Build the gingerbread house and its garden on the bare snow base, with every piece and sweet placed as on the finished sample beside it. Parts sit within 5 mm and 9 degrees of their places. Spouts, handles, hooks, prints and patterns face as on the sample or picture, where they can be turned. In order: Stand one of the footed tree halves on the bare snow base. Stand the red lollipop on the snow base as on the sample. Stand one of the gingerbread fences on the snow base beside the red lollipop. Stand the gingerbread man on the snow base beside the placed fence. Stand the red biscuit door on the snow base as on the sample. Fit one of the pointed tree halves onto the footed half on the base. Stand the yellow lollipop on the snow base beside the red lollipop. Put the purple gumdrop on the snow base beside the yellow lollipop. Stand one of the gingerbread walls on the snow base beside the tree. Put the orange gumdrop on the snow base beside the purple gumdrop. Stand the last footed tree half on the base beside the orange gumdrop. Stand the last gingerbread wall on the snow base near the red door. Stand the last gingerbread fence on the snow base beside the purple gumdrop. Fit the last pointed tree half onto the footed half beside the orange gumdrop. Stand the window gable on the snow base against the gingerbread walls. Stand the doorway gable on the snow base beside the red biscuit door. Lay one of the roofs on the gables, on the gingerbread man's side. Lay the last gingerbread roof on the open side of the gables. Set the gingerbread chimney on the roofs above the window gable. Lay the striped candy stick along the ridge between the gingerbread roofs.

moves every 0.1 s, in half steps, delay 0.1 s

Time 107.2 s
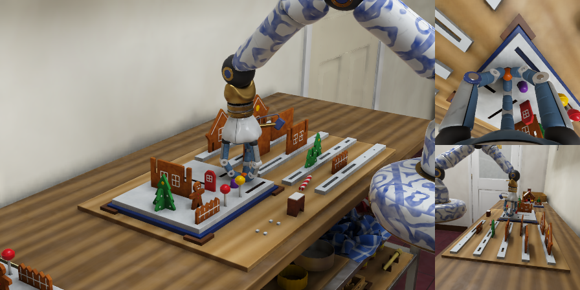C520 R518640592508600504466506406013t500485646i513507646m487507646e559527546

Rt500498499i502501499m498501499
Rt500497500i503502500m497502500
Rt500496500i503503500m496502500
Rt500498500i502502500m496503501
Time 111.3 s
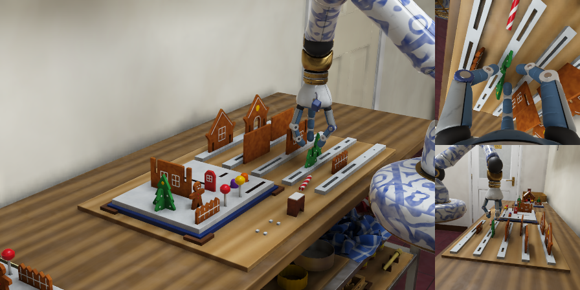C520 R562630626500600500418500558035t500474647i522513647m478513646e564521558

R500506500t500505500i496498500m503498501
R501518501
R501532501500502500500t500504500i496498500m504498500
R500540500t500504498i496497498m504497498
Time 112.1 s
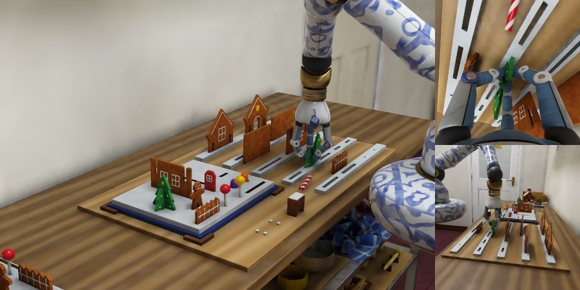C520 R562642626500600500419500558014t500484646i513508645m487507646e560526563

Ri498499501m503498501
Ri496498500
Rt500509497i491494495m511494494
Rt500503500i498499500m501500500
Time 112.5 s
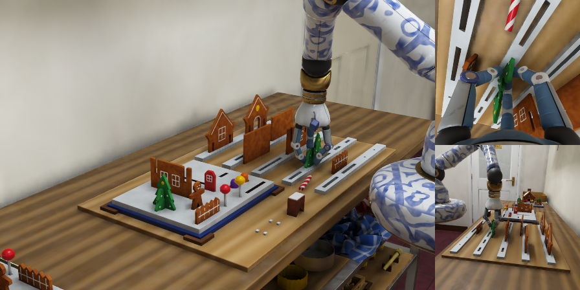C520 R562642626500600500419500558006t500485646i508505645m493504645e560527564

R500486500t500504500
R500466500t500505497i494496497m507495496
R489458494t500513493i484490489m517489488e510486475
R471462486497500500500t500515491i481488485m521487484e504492469
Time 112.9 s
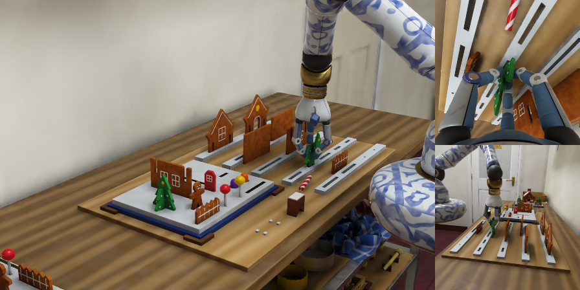C520 R561636626500600500419500558003t500486646i507505645m494504645e562524561

R442472475t500514493i484490489m517489488e496500466
R416478465496500501500i484490488e489508461
R401484458496498501500t500515492i483490488m517489488
R397488456496498501500
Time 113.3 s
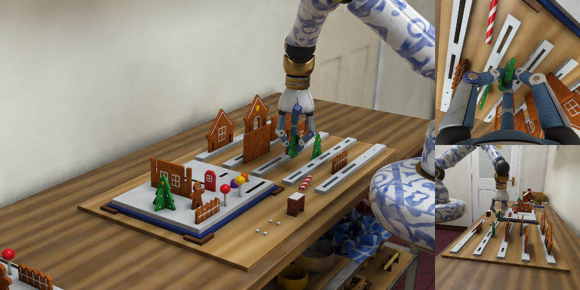C520 R542631618500600497418501558002t500486645i506504644m495504645e560525553

R396492455494500503500
R397494453494500503500e480528478
R397498456494500503500e475534482
R397506456494500503500t500514493i484490489m516490488e475538490
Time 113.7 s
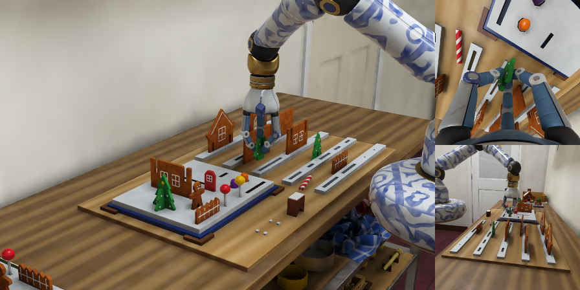C520 R523630609499600494419503558002t500486645i506504644m495504645e556531547

R407514461494498503500e476538498
R423520467494498503500
R450518478
R479510492i485491489m515490489
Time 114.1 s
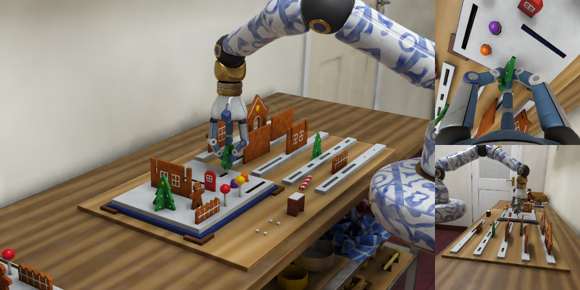C520 R506634602499600491418504557002t500486645i506504644m495504645e551539547

hold
Rt500513493i485491490m515490490
Rm514490490
hold
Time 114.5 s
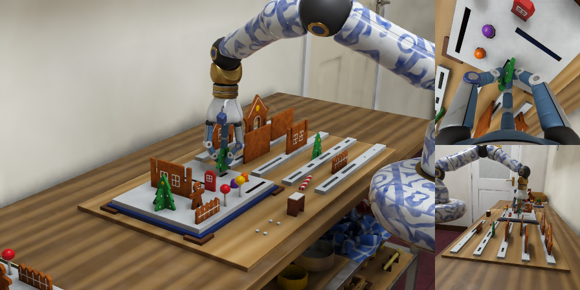C520 R506634602498600491418504557002t500486645i506504644m495504645e551539547

R500500500t500512494i486492491
R501506499503502500500
R501512499504504499500
R500512500
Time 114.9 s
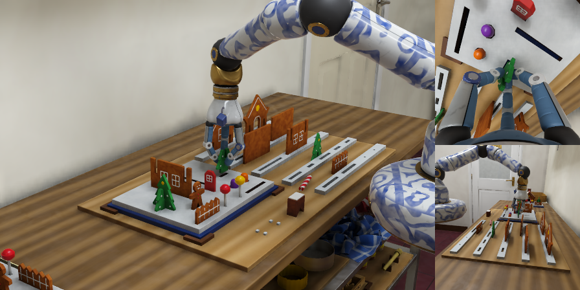C520 R506635602498600492419503559002t500486646i506504645m495504645e551539546

R500510503
R501508504t500511494i487492491m514491490
R503508503501500499500
R500508500503500497500
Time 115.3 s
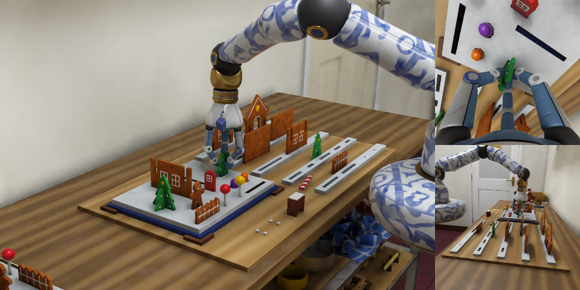C520 R506637603499600493419503559002t500486646i506504645m495504645e550541547

R499510496507500496500
R499510496510500493500
R499508496510500493500
R499506499507500496500
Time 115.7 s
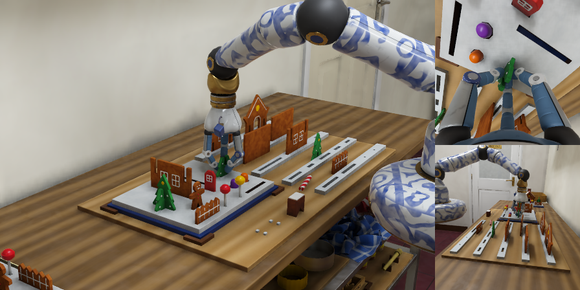C520 R506639602503600499419503559002t500486646i506504645m495504645e549543543

hold
hold
Rt500509496i490494494m511493493
Rt500503499i497498498m503498498
Rt500499500i501500500m499500500
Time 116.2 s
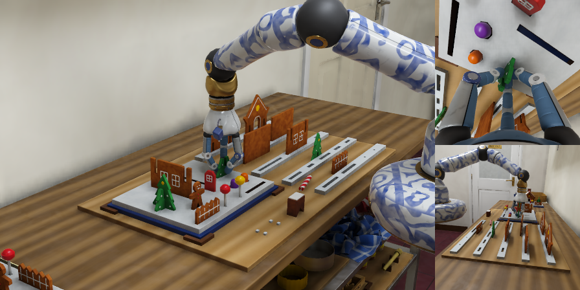C520 R506640602503600500419502559003t500486646i506504645m494504645e549543543

Rt500499500i501501500m499501500
Rt500498500i501501500m499501500
Rt500498500i502501500m498501500
Rt500494500i507504500m492504500
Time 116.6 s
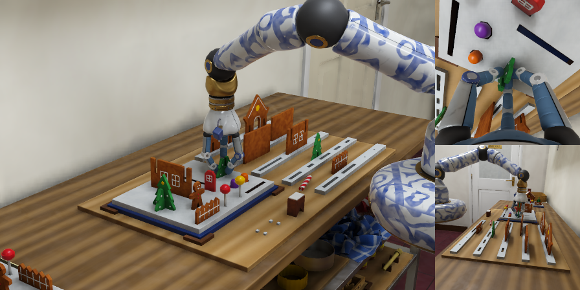C520 R506640602503600500419502559007t500483646i508505645m493505645e549543543

Rt500494500i508504501m488505500
Rt500497500i507504501m491504501
Rt500501500i505502501
R500492500i503501501
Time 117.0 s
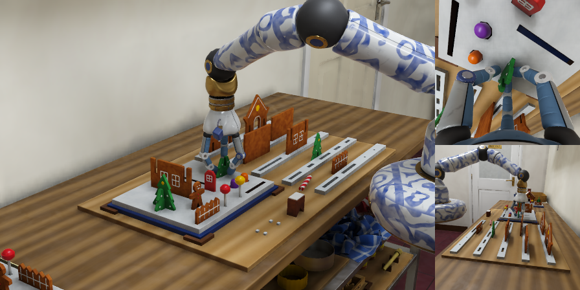C520 R506640602503600500419502559023t500478646i516509646m483510646e549543543

R499470501
R499446501
R501438501e513476496
R507442507t500496500i504502500m496502500e511478498
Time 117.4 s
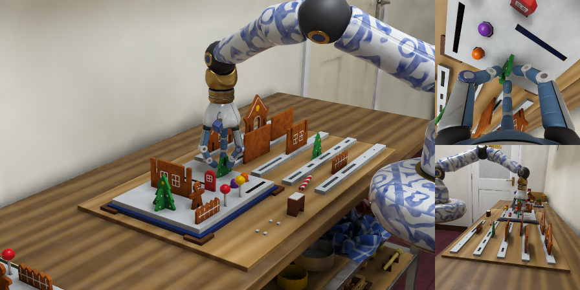C520 R505632602503600500419502559024t500480646i518510646m482510646e551539542

R526452528t500494500i505503500m495503500e512476510
R546464550e513472523
R562478568499498501500e513474534
R570488576e511478541
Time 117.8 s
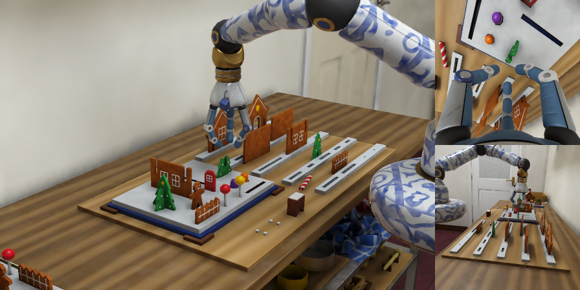C520 R512623609503600500419502559034t500474646i522512646m478512646e554533546

R575496581e509484546
R575500581500500500500e509488549
R575500581501500501500e509490551
R576502580e509494554
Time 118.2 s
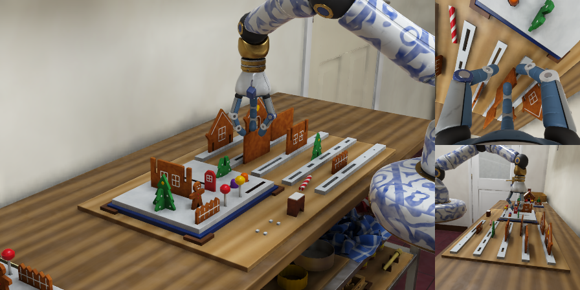C520 R528622626502600500419502558036t500474646i522513646m477513646e556530557

R575502578501500501500e510496558
R573504579e512500563
R573504579e513504564
R572506578501500501500e513508564
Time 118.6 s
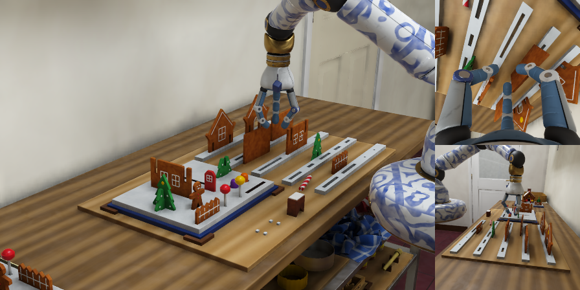C520 R545623643501600500419501558036t500474646i522513646m477513646e559530570

R562506568
R547504551
R524502526
R508500509
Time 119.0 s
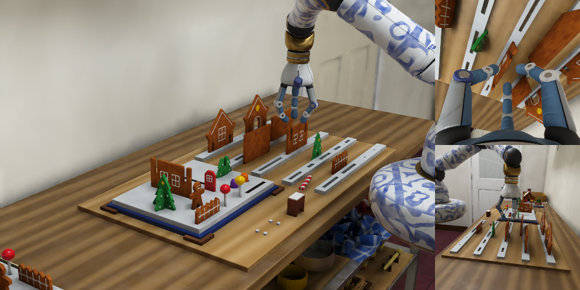C520 R557624656500600500419500558036t500474646i522513646m477513646e562532580

hold
hold
R500510500500498500500t500502500i497499500m502499500
R501520501t500504500i496498500m504498500
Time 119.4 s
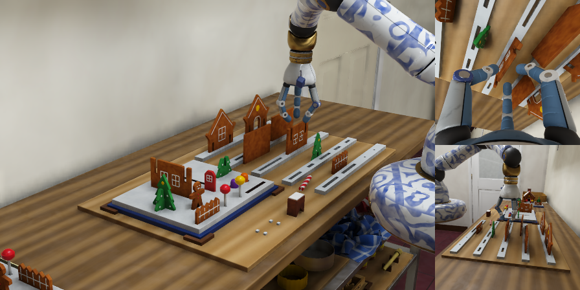C520 R557624656500600500419500558036t500474646i522513646m477513646e561532580

R501528501i496498500
R500534500t500506500i495497500m505497500
R500536500t500510500i491495500m509495500
R500532500t500503500i498499499m502499499
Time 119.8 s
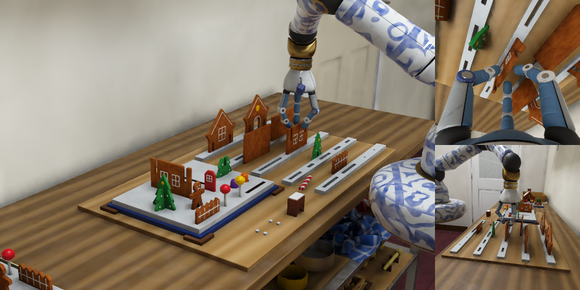C520 R557631657500600500418500557024t500480646i517510647m482510646e560535582

R500518500t500507497i489493495m511494495
Rt500503500i497498500m503498500
hold
Rt500496501i504502502m500500502
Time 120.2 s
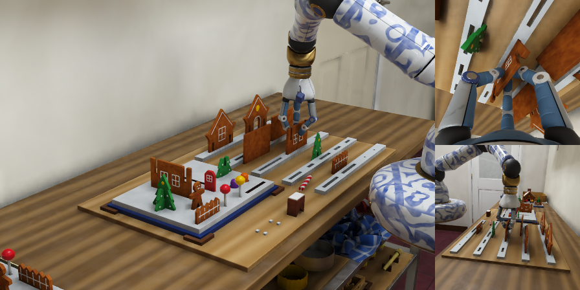C520 R557634657500600500418500557010t500486646i511506646m489507645e560536583

Rt500503498i494497497m505497497
R500498500t500512494i485491490m514492491
R500476500t500521489i475486482m523487483
R499454499500498500500t500520489i479487484e506482486
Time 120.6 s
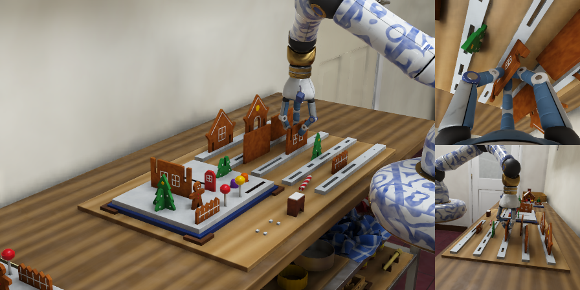C520 R557633657500600500418500557004t500487645i507505644m493505644e560535582

R493442493500494500500i481487486m519487486e506478480
R486440485500490500500i482487486m518487486e507474475
R471446472500482500500
R456452459499472499500
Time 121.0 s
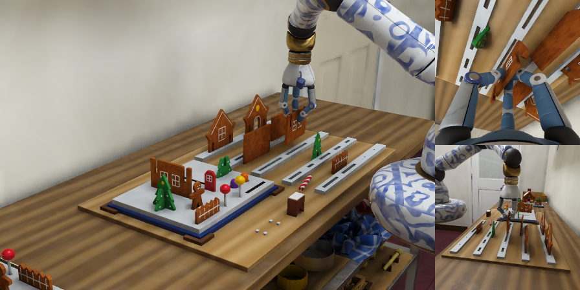C520 R555621654500600500415500553002t500488645i506505644m494505644e562529577

R445462450499466499500
R443470447499464499500
R443474447499464499500
R444474448499464499500
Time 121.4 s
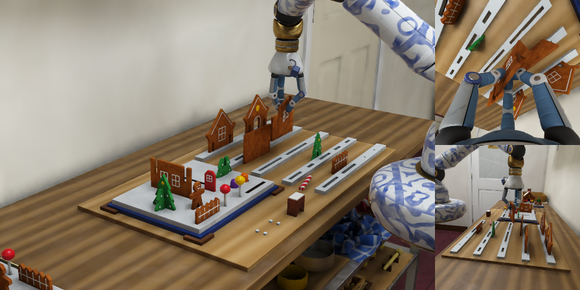C520 R543613644501600500405501530002t500488645i506505644m494505644e563525568

R446476447499464499500i482486486m517486486e500492465
R446478447499464499500e499494466
R443478447500464500500e500494470
R443478447499464501500i481487484m519488485e501494475
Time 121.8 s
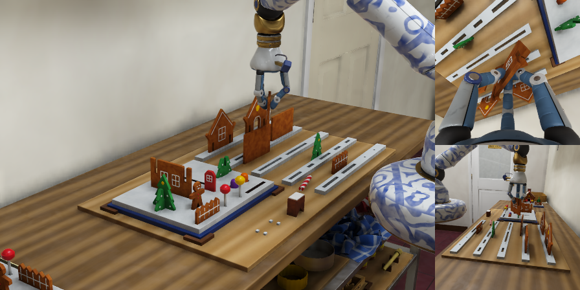C520 R531608633503600500400503504002t500488645i506505644m494505644e563523561

R444484445497462500500
R446490447499462499500
R443496447499464499500
R443502447499464499500
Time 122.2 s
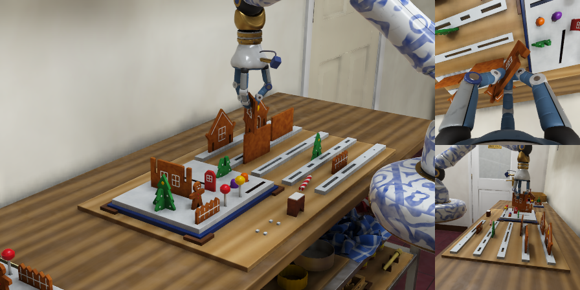C520 R519605621503600500403503476002t500488645i506505644m494505644e562523556

R443510447497464500500
R444516445499464501500
R446524447500464500500e481524482
R445530450500464500500e477530483
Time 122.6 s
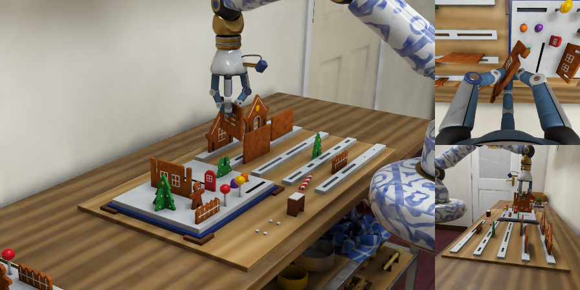C520 R507608610504600500413504451002t500488645i506505644m494505644e559527553

R445536450499464501500e476530486
R448540450499466501500
R450548451499468499500
R452550454499470499500
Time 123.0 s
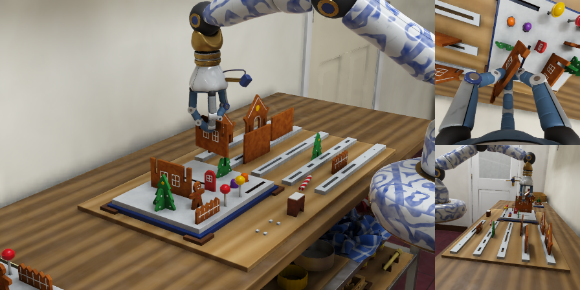C520 R495616599505600501428504430002t500488645i506505644m494505644e554534551

R460546463499474501500
R470538470500480503500
R482522484499488501500
hold
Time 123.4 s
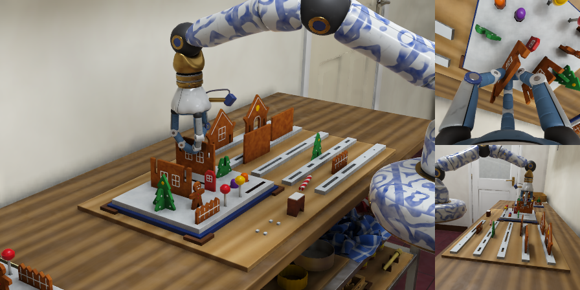C520 R487626592505600501442504419002t500488645i506505644m494505644e550540550

hold
hold
hold
hold
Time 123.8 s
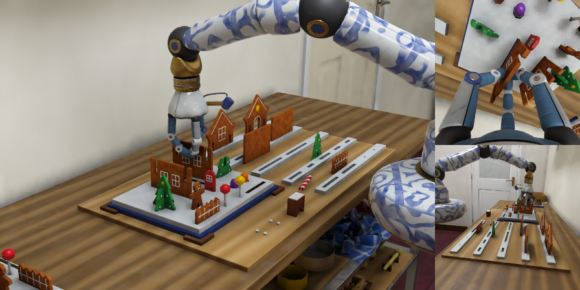C520 R487626592505600500443503418002t500488645i506505644m494505644e550540550

R503504500
R503510500500502497500
R500510500
R497510503
R497510503
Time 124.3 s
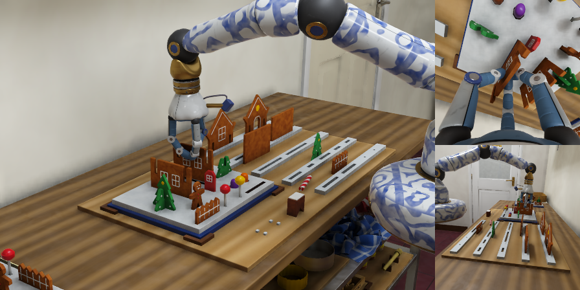C520 R487628592506600500442504419002t500488645i506505644m494505644e549542551

R497508500
R500508500
R504508499501500501500
R504510499503500503500
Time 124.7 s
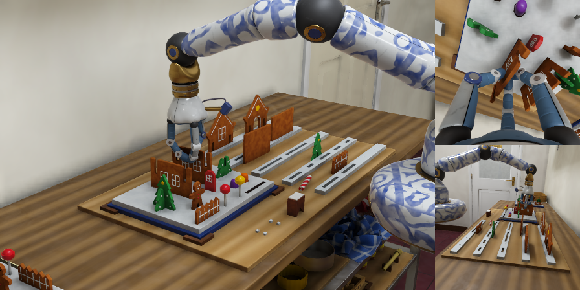C520 R487630592506600501442504419002t500488645i506505644m494505644e549542551

R503508497504500504500
hold
hold
hold
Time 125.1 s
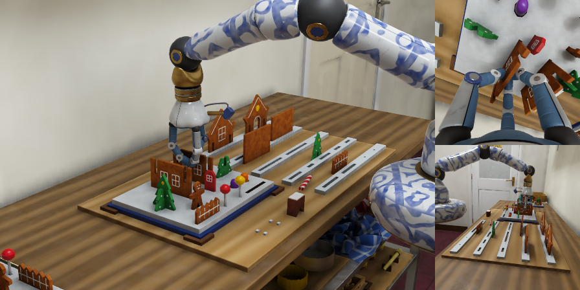C520 R487631592504600502442504419002t500488645i506505644m494505644e550541549

Rt500509495i490493493m510493493
Rt500499500i499500500m501500500
Ri501500500m499500500
Rt500499500i501501500m499501500
Rt500499499i501501499m498501499
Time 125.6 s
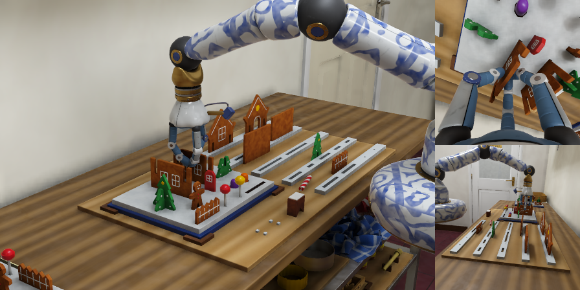C520 R487631592504600503442504419006t500486646i507506645m492506644e550541549

Rt500498500i502501500
Rt500495500i508503501m493503501
Rt500494501i508503502m492503502
Rt500497501i507503502m493503503
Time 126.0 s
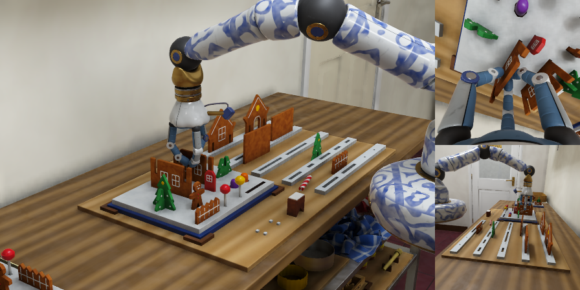C520 R487631592504600503442504419014t500482645i512508645m489508644e550541549

Rt500499501
R501486499m498501501
R500462497i502500500
R500444497m499500500
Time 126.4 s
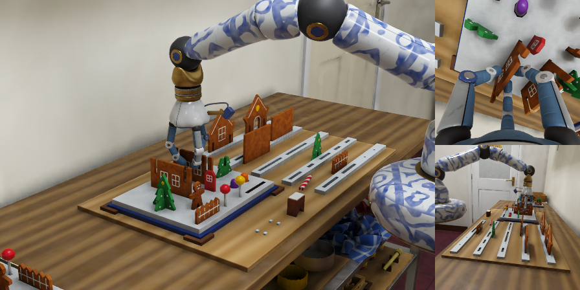C520 R487629591504600502442504419023t500480647i516510646m483510646e551540549

R503444500i501500500e512480495
R517456506500508500500t500494500i505503500m495503500
R538468514499520501500m495503500
R559482522499528501500
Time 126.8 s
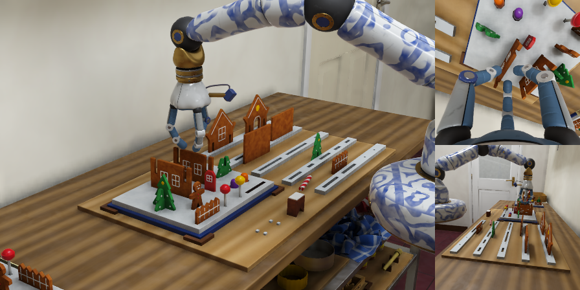C520 R489619592504600502438504421029t500477647i519511646m481511646e554533548

R571494527500534500500
R575504529501536499500
R577508530501536499500e523472490
R577510527500536500500e522476491
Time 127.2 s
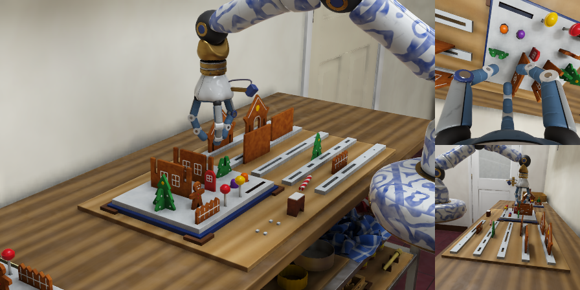C520 R505618598503600501421503439035t500474647i522513646m478513646e560525546

R577510527500538500500
R577510527501538499500
R575510529501538499500
R575512529500536500500
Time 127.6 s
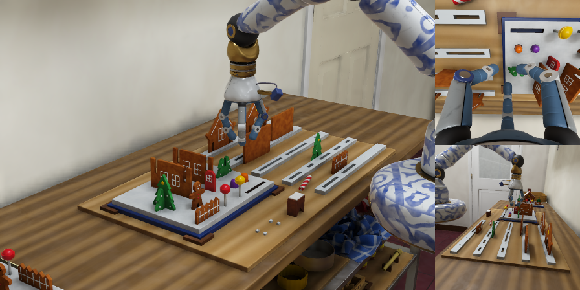C520 R521620603502600501407503463035t500474647i522513646m478513646e565520546

R577512530500536500500
R577512530500536500500e510488505
R574512527500536500500
R575512529501538499500
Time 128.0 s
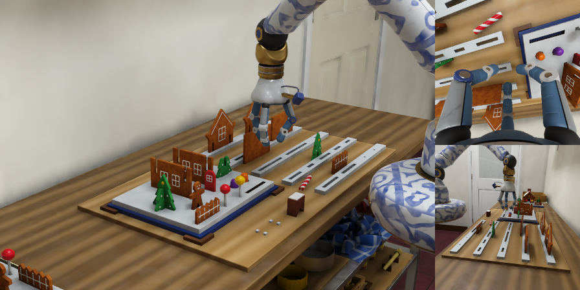C520 R538623609501600500401501489035t500474647i522513646m478513646e568517548

R577512530501538499500
R575514529500536500500
R575516529500536500500
R577516527500536500500e501500521
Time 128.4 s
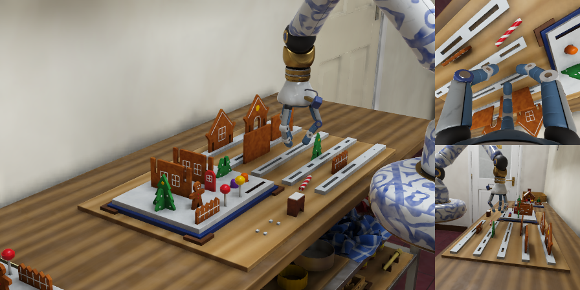C520 R554626615501600500401501517035t500474647i522513646m478513646e571515553

R575516529500536500500
R575518529501536499500
R575518529501536499500
R570518525500534500500
